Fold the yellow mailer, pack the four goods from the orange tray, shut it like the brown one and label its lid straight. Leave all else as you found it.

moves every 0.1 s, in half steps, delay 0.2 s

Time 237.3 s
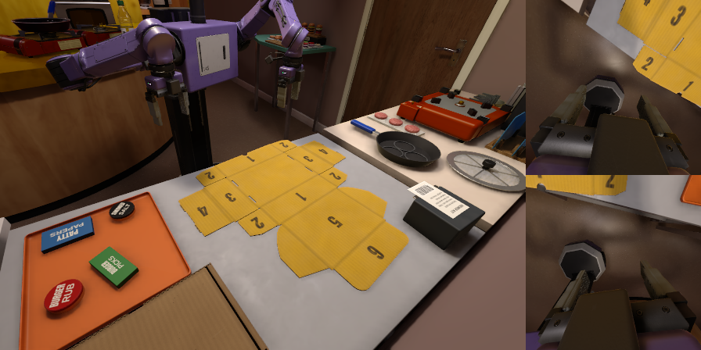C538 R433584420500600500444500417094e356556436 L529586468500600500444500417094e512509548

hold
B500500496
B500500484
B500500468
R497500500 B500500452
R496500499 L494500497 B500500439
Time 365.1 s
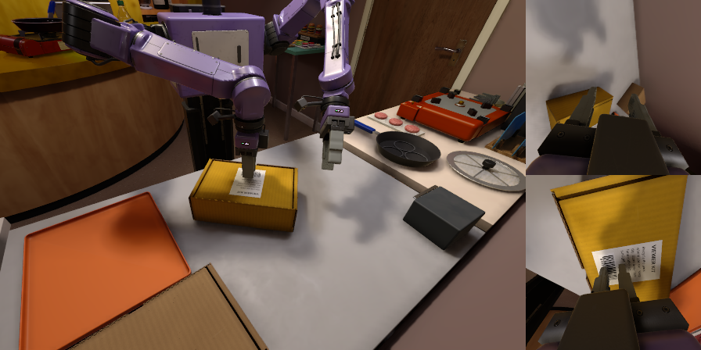C538 R496596369500600500489500401026e416521383 L545582358491567426492426433060e550495467

R412428512500500500516e407468512
R393448515e390480515
R384462515501500501515
R381470515
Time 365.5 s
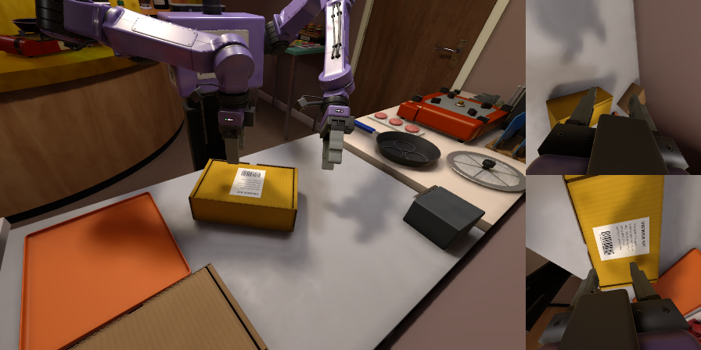C538 R485583370501600499489499401058e406515384 L545582359491567426492426433060e550495467

R386474516501500501507
R404478515
R427484512
R458490506
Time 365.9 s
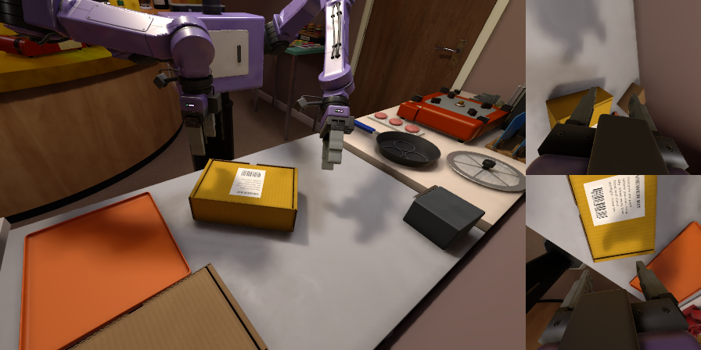C538 R466577372501600499489500401080e386514388 L545582359491567426492426433060e550495467

R480496503
hold
hold
hold
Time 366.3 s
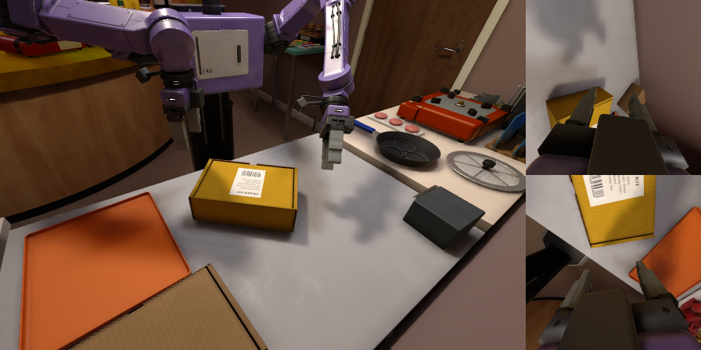C538 R459576373501600500489500401080e377514392 L545582359491567426492426433060e550495467

hold
hold
hold
hold
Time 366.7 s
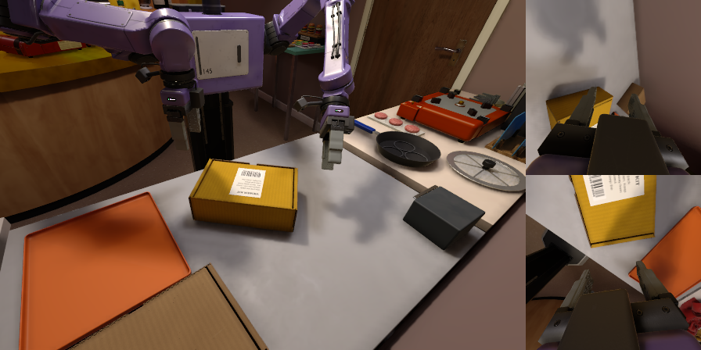C538 R459576373500600500489500401080e377514392 L545582359491567426492426433060e550495467

hold
R500500500
hold
hold
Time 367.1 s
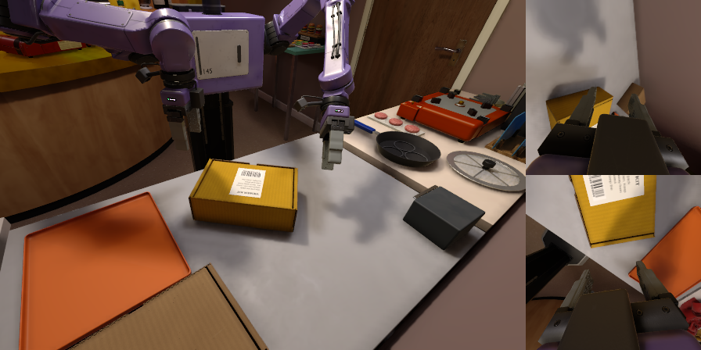C538 R459576373500600500489500401080e377514392 L545582359491567426492426433060e550495467

done
